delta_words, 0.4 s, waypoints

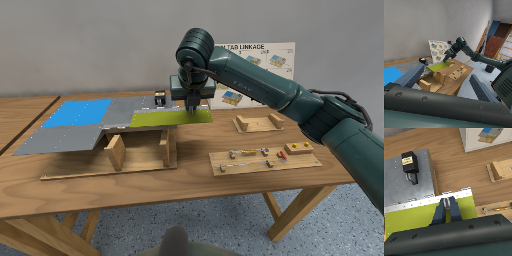R -4 269 428, -5 88 48, 99 0 11, 11. L -320 133 156, 76 7 64, 64 -1 -76, 110. Base. Head -5 40. Camera 449, 0 64 77, 100 0 0

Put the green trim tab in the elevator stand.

R left 87 down 4 near 41 tipaway 0 close 11 L right 0 B500500500
